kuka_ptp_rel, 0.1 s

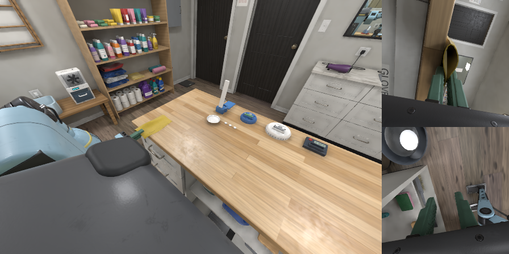R joints -21 125 -25 129 51 -20 -17, 241 -459 799, 0 -1 -100, -100 0 0, 31. L joints 28 87 -80 89 -90 -76 89, 360 607 859, 100 1 5, -5 0 100, 8. Torso joints 450. Base. Head 42 42. Camera 150 56 1372, 55 50 -67, 67 -74 0

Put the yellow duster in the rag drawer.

L: PTP_REL {A1 0.03, A2 -0.37, A3 0.05, A4 -0.37, A5 -0.08, A6 0.01, A7 0.01}
L: GRIP(0.0)
